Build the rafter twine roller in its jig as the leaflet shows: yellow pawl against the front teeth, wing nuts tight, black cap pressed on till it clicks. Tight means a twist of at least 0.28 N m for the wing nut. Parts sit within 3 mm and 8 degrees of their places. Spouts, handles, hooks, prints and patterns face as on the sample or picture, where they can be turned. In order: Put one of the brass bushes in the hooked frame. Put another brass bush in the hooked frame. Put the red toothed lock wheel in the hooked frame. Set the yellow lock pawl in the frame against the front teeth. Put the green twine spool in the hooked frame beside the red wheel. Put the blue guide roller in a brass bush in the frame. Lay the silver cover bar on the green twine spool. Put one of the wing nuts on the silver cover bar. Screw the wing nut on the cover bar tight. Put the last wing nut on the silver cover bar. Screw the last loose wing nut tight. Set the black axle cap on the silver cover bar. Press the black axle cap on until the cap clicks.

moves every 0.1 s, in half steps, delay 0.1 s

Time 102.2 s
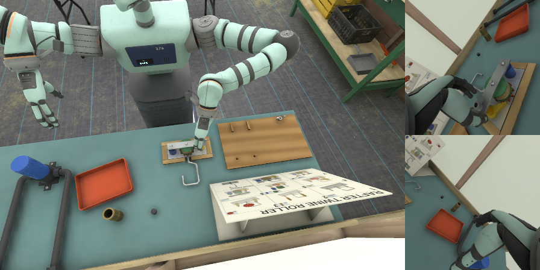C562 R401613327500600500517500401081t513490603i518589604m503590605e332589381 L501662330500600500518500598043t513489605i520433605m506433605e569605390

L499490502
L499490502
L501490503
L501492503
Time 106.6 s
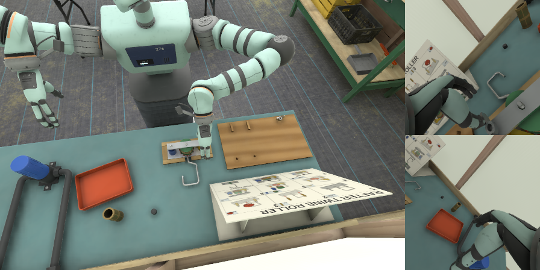C562 R401613327500600500517500401081t513490603i518589604m503590605e332589381 L503660319502600493480507598043t508489604i520433605m506433605e562604382

L482496512500494500500t506496500
L484496518498494499500t508497500
L487498521500494500500t508499501
L491498522500494500500t508502501
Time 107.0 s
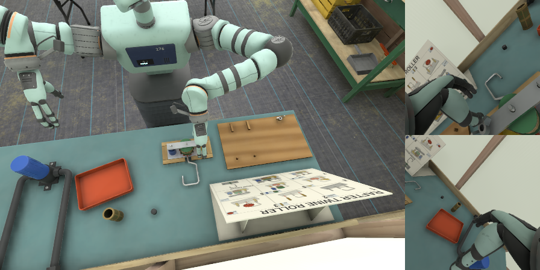C562 R401613327500600500517500401081t513490603i518589604m503590605e332589381 L500660322502600493475507597037t509483604i520433605m506433605e560602379

L499498523500494500500t507504501
L506498524500494500500t504506500
L511498522500494500500t501506500
L516498519500494500500t499506500
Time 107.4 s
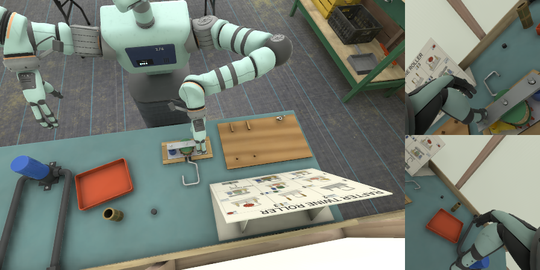C562 R401613327500600500517500401081t513490603i518589604m503590605e332589381 L500660325502600493472507596038t518483604i520433605m506433605e560602380

L520498514500494500500t497506500
L522498509500494500500t496505500
L523498503500494500500t495505500
L520498497500494500500t494504500
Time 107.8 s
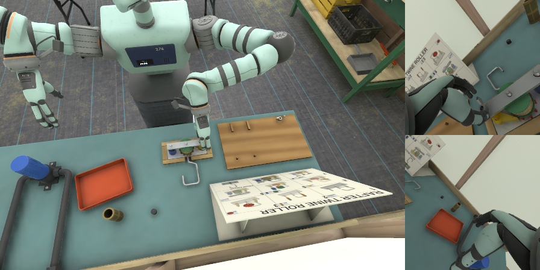C562 R401613327500600500517500401081t513490603i518589604m503590605e332589381 L504660328502600493467507594042t518488604i520433605m506433605e562601382

L520498493500494500500t494502500
L517498490500496500500t493501500
L514498486500496500500t493499500
L508496484500494500500t494497500
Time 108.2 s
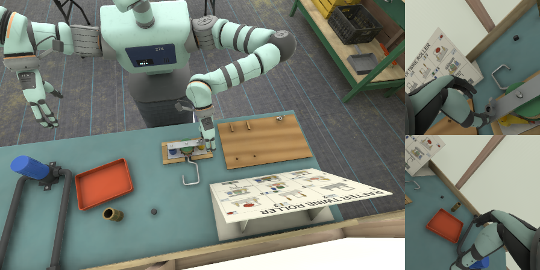C562 R401613327500600500517500401081t513490603i518589604m503590605e332589381 L507661326503600494463507593047t515493604i520433605m506433605e563602384

L503496482500494500500t496495500
L498498482498494499500t497494500
L493498484498494499500t499493500
L488498487500496500500t501492500
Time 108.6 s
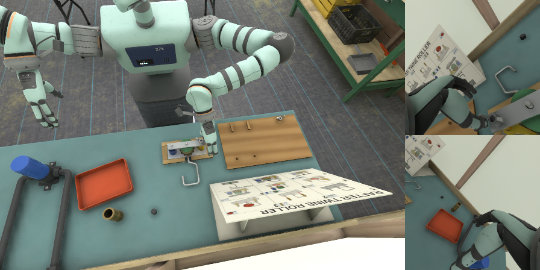C562 R401613327500600500517500401081t513490603i518589604m503590605e332589381 L508661322503600494458507591047t509493604i520433605m506433605e561602381

L488496491500496500500t503492500
L489498496498494499500t505493500
Lt505495500
Lt506496500
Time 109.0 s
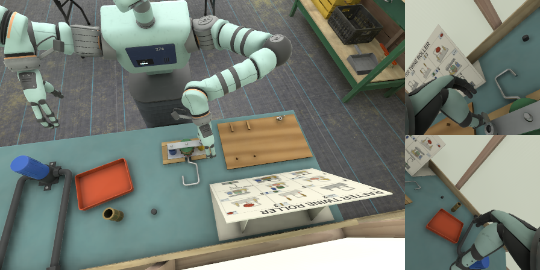C562 R401613327500600500517500401081t513490603i518589604m503590605e332589381 L506661320504600494455507589042t508488604i520433605m506433605e558601378

Lt507496500
Lt507496500
Lt507497500
hold
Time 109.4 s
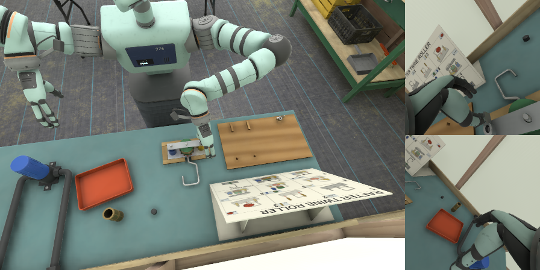C562 R401613328500600500517500401081t513490603i518589604m503590605e332589381 L506661320504600493455508589041t510487604i520433605m506433605e558601378

L496496500t506498500
L487496501
L481498505
L478498511t503501500
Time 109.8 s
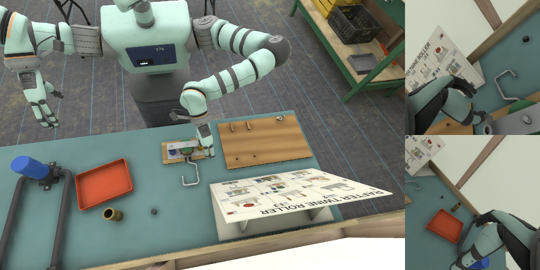C562 R401613327500600500517500401081t513490603i518589604m503590605e332589381 L504661320504600493455507589039t515484604i520433605m506433605e557601377

L481498514500502500500t502503500
L486498518t500504501
L492498520t499505501
L497498523
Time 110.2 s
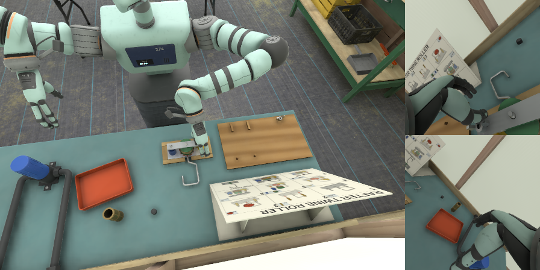C562 R401613327500600500517500401081t513490603i518589604m503590605e332589381 L500661322504600493456508589039t516485605i520433605m506433605e555600376

L504498523t498505500
L508498523t497504500
L512496520500502500500t497504500
L516496515t496504500
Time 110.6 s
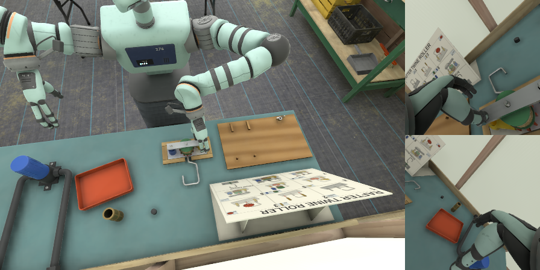C562 R401613327500600500517500401081t513490603i518589604m503590605e332589381 L501661326504600493456507589042t516488605i520433605m506433605e557599378

L520498510
L521498506t496503499
L521498502t496502499
L519498497500502500500t496501499
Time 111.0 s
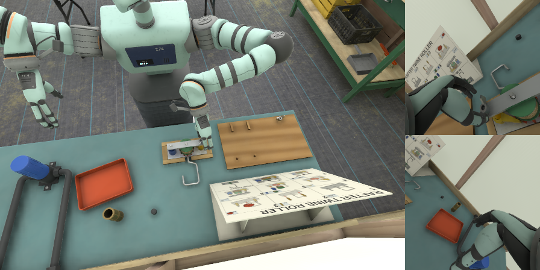C562 R401613327500600500517500401081t513490603i518589604m503590605e332589381 L505661328503600493456507590044t514490605i520433605m506433605e560600381

L519496490
L514496486t495499500
L510498485t496497500
L505498483t496496500
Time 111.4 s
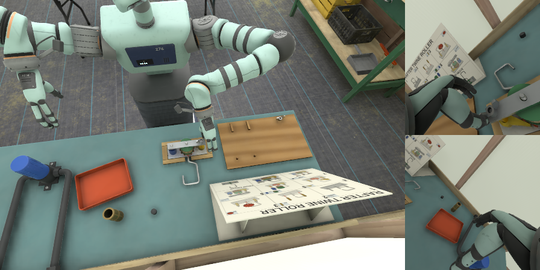C562 R401613327500600500517500401081t513490603i518589604m503590605e332589381 L508661326503600494457507590047t513493604i520433605m506433605e562601383

L499496480t497494500
L495496481500502500500t499493500
L489498485
L485498488t502493500
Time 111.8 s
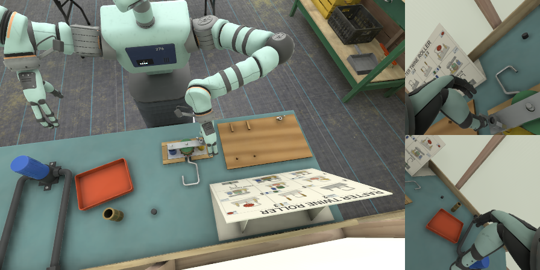C562 R401613327500600500517500401081t513490603i518589604m503590605e332589381 L508661321503600494458507590046t509492604i520433605m506433605e560602380

L481496493t503493500
L479496498t505494500
L480498503t505495500
L479498509499502502500t507496500
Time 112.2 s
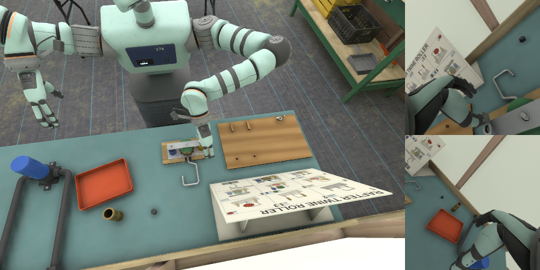C562 R401613327500600500517500401081t513490603i518589604m503590605e332589381 L504661320504600494458507591041t508487604i520433605m506433605e557602377

L481498514
L484498518500500500500t508500500
L487500521t507503501
L493498523t504505501
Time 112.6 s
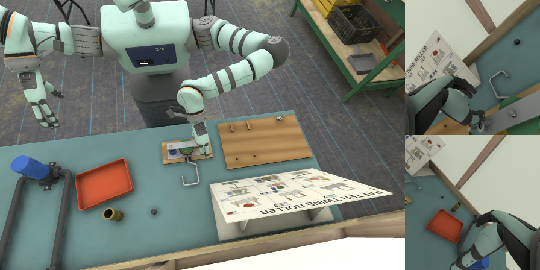C562 R401613327500600500517500401081t513490603i518589604m503590605e332589381 L501661322503600494459507591036t513482604i520433605m506433605e557601377

L501498524t502506501
L508498523500502500500t499506500
L512498520t498506500
L516498515t497505500
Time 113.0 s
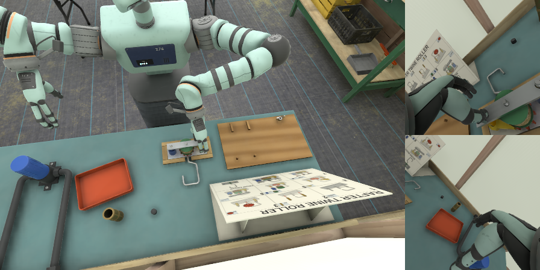C562 R401613327500600500517500401081t513490603i518589604m503590605e332589381 L501661327503600494460507591041t517486605i520433605m506433605e558600379

L520496510t496505500
L521496506t495504500
L521498502t495503500
L520498497500502500500t495502500
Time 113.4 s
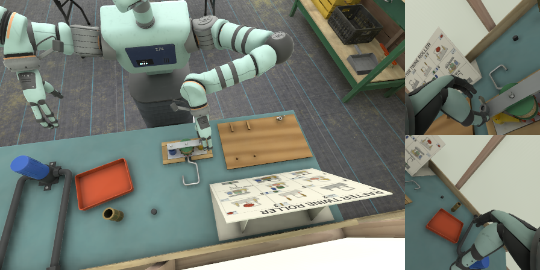C562 R401613327500600500517500401081t513490603i518589604m503590605e332589381 L505661328503600494460507591044t516490605i520433605m506433605e561601382

L518498492t494501500
L514498486t494499500
L511498483
L506498481t496496499
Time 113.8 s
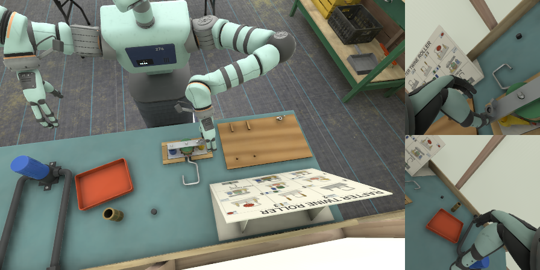C562 R401613327500600500517500401081t513490603i518589604m503590605e332589381 L508661326503600494460507592047t513493605i520433605m506433605e563602383

L501498481t497495499
L499498487500502500500t498494499
L497496490t500493500
L498496495t501493500
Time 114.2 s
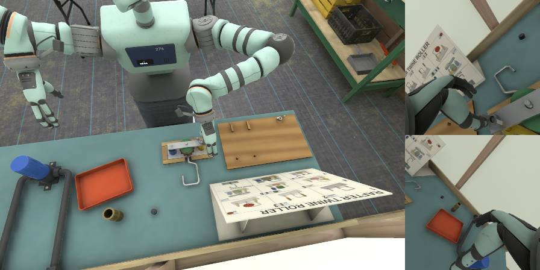C562 R401613327500600500517500401081t513490603i518589604m503590605e332589381 L508661322503600494461507592047t509492604i520433605m506433605e562603382

Lt502493500
Lt503493500
hold
Lt503494500
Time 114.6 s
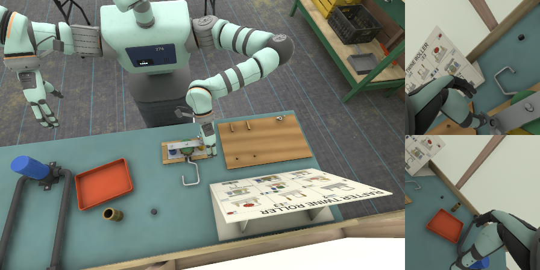C562 R401613327500600500517500401081t513490603i518589604m503590605e332589381 L508661321503600494461507592044t510489604i520433605m506433605e562603381

Lt503495500
L496498499498496499500t504495500
L491498494498492499500
L488496493500490500500t504497500
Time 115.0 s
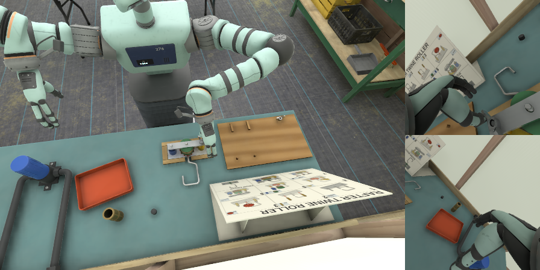C562 R401613327500600500517500401081t513490603i518589604m503590605e332589381 L507661321503600493459508591041t511487604i520433605m506433605e560603380

L484498496500490500500
L483498500500490500500
L481498503500490500500t504498500
L484498509499490502500t504499500
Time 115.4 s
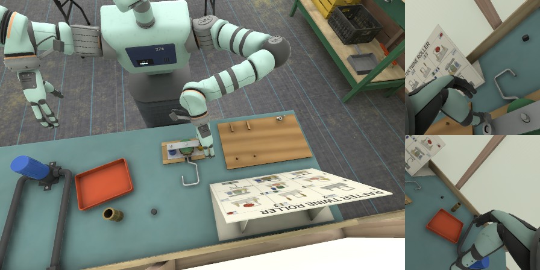C562 R401613327500600500517500401081t513490603i518589604m503590605e332589381 L505661320504600494454507588040t512486604i520433605m506433605e557602377

L486498514500488500500t504502500
L489496517500488500500t502504500
L492498520500490500500t501505500
L496498522500490500500t500505500
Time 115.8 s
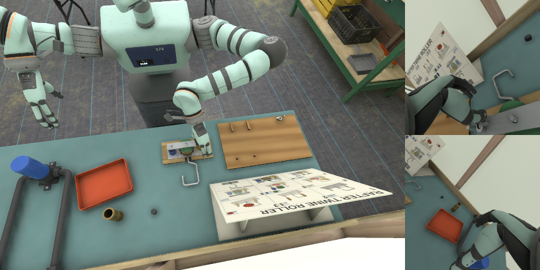C562 R401613327500600500517500401081t513490603i518589604m503590605e332589381 L502661322504600494447507584038t515483604i520433605m506433605e554600375

L500498522500490500500t499506500
L505498521500490500500
L509496521500490500500t498505500
L514496519500490500500t497504500
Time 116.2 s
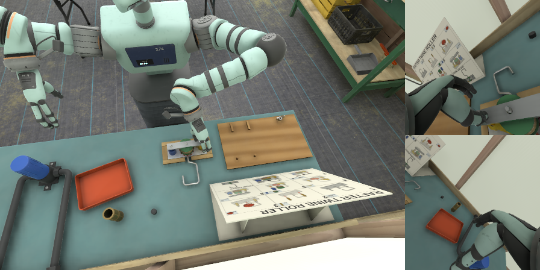C562 R401613327500600500517500401081t513490603i518589604m503590605e332589381 L502661326504600494440507579042t516488604i520433605m506433605e552597375

L517498517500490500500
L516498513500490500500t496503500
L515496510500490500500t495503500
L505496509504494501500t494503500
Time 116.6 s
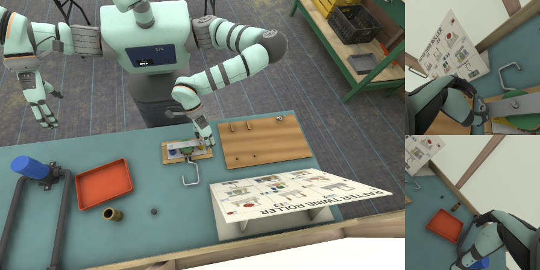C562 R401613327500600500517500401081t513490603i518589604m503590605e332589381 L504661329504600494434507575043t516488604i520433605m506433605e553595376

L490498509507498505500t493502500
L486498507506500507500t493502500
L487498506505500504500t497500500
L492500503503500503500t501498500
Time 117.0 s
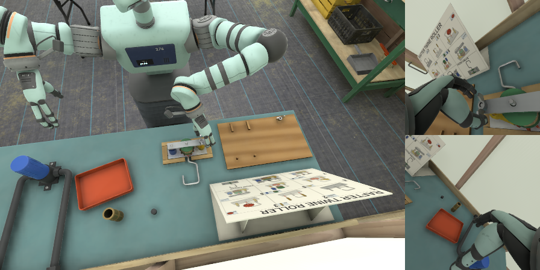C562 R401613327500600500517500401081t513490603i518589604m503590605e332589381 L503661330501600498432502573045t510491604i520433605m506433605e552595375

Lt503498500
Lt503498500
hold
Lt501498500i498502500m498497500
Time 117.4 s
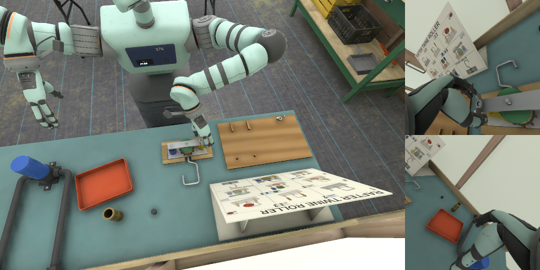C562 R401613327500600500517500401081t513490603i518589604m503590605e332589381 L502662330500600499432501573043t512489604i520433605m506433605e552595375

Lt500487500i498511500
hold
hold
Li500503500
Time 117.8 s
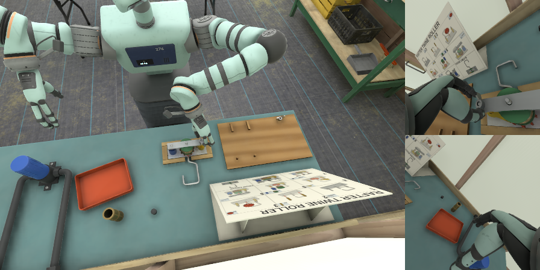C562 R401613327500600500517500401081t513490603i518589604m503590605e332589381 L502662330500600499432501573028t513477604i518443605m504431605e552595375

Li500504500
Lt500498500i500505500
Lt500497500i499506500
Li499507499
Lt500496499
Lt500496499i500505498
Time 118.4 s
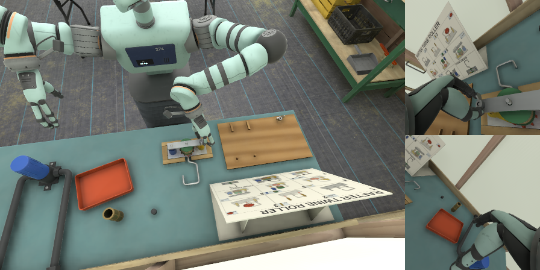C562 R401613327500600500517500401081t513490603i518589604m503590605e332589381 L502662330500600499432501573025t513476605i517446606m504431605e552595375

Lt500496498
Li501502497
Lt499495498i502501497
L499496504500508500500
L499496502502520501500
L499496502500528500500
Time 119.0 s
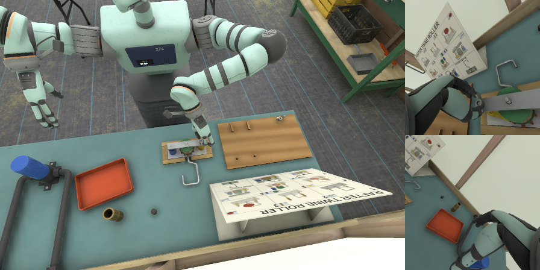C562 R401613327500600500517500401081t513490603i518589604m503590605e332589381 L502662330500600499433501574025t513474603i519443604m504431605e552595376

L501494503500534500500
L501494503500536500500
L502496501498536499500t499503501i498505501
L501496503498538499500t497505502i497510500
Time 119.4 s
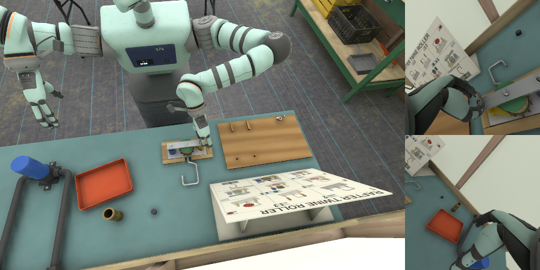C562 R401613327500600500517500401081t513490603i518589604m503590605e332589381 L502662330500600500453500588025t514474603i519443604m504431605e558599379

L499496502500538500500t496505502i497510500
L499496502499536502500t494503502i499510500
L500498504499536502500t492499500i501508500
L500500504500538500500t491496499i503506499
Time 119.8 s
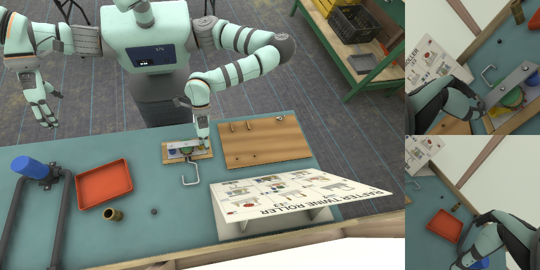C562 R401613327500600500517500401081t513490603i518589604m503590605e332589381 L502662330500600499479501598028t514479606i515446606m504431605e564604384

L500500504502538501500
L500500504502536501500
L501500503500536500500t500497497i501495499
L501500503500538500500t499496495i501490499
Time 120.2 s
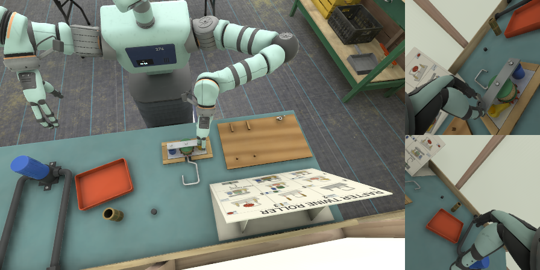C562 R401613327500600500517500401081t513490603i518589604m503590605e332589381 L502662330500600500509500600028t514478606i517445607m504431605e570607390

L499498504500538500500t497497495i502490498
L499498502500538500500t494495495i502494498
L497496501502538501500t489496498i503500499e506498511
L497496501502538501500t485497500i503502500
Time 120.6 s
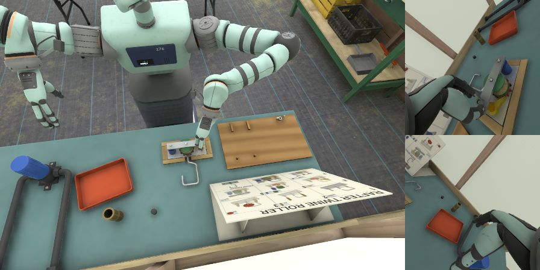C562 R402613327500600500517500401081t513490603i518589604m503590605e332589381 L503662330500600500536500593027t517474601i517439604m504431605e572608394

L496494500500538500500
L497496501500538500500t494498500
L497496501500538500500
L497496501500540500500t493497499
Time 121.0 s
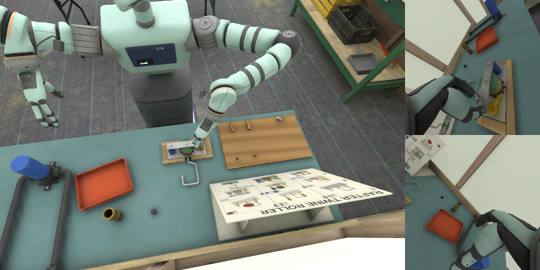C562 R401613327500600500517500401081t513490603i518589604m503590605e332589381 L503662330500600500560500580028t517476603i517440604m504431605e573609395

L495496502500540500500t488497499
L495496502500540500500t483496498
L494496504500540500500t480495497i503500500
L494496504500540500500t479495497
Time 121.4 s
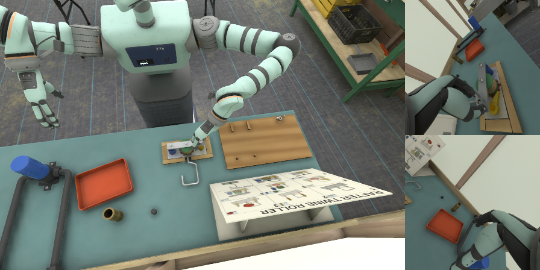C562 R401613327500600500517500401081t513490603i518589604m503590605e332589381 L503662329500600500579500561028t519476604i517440604m504431605e573612394

L495496502500540500500
L496496500500538500500
L497496501500534500500
L497496503500526500500t490498499
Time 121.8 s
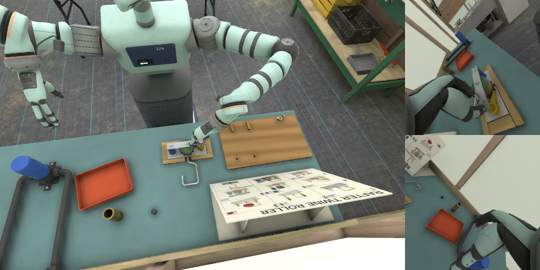C562 R401613327500600500517500401081t513490603i518589604m503590605e332589381 L502662329500600500592500539028t519475604i516439604m504431605e572615391

L495496502500522500500t488498499
L495496502500516500500t486498499
Lt481496498
Lt477495497
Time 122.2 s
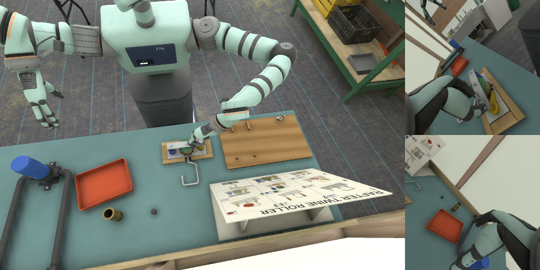C562 R401613327500600500517500401081t513490603i518589604m503590605e332589381 L502662329499600499596501529028t521476604i516440604m504431605e571616390

hold
Lt488502500i504498501m502501500
L496496505502490501500t492505500i504500501m502505500
L496496505502470501500
L497498507501454498500m500505500
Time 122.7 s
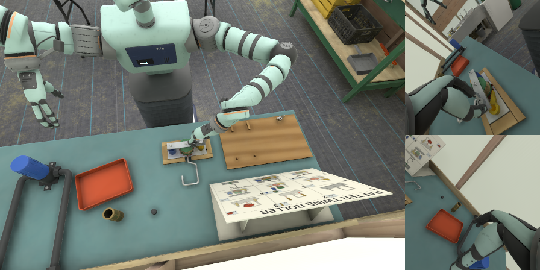C562 R401613327500600500517500401081t513490603i518589604m503590605e332589381 L502662329499600500594501534029t521477604i517440605m505432605e572615391

L499498508501444498500m500505500
L499496508500444500500t495501500i501499500m500501500
L500496506500446500500t498488497i500506499m500505498
L500488504500450500500t499502500i501499500m500501500
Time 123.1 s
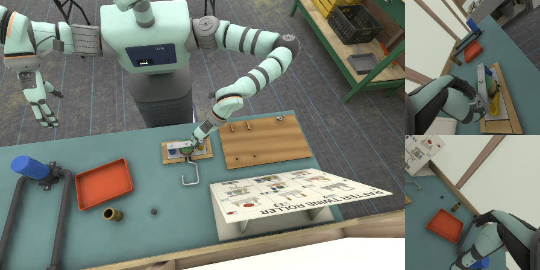C562 R401613328500600500517500401081t513490603i518589604m503590605e332589381 L502662330500600500570500571027t513479604i519441605m505438605e573610395

L501474503500456500500t499504501m500502501e494470500
L510454506500468500500m500500501e496468511
L525438514500478500500
L551454524500480500500
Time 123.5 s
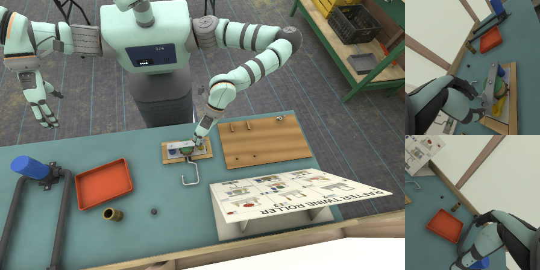C562 R401613327500600500517500401081t513490603i518589604m503590605e332589381 L504655330500600500547500588028t512480604i520440605m505440605e573603398

L579486534500478500500
L593506541500476500500
L597512543500474500500
L598514541501474498500
